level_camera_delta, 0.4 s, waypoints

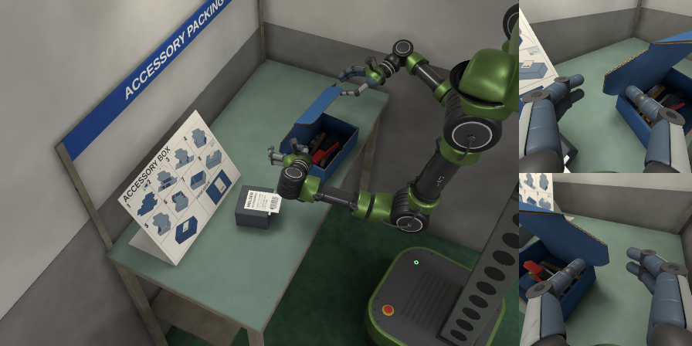R 245 1255 1476, -92 38 7, 5 -7 100, 59, tips 0 -39 146, 12 38 147, -12 37 147. L 16 1255 1167, -36 37 85, 93 7 36, 60, tips 0 39 146, 12 -38 147, -12 -38 146. Base. Camera 2259, -4 76 65, 100 5 0

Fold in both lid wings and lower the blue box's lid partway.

R470499492504496505486t500508500i500492500m500492500 L502499526503503506486t500492500i500508500m500508500 B500500500
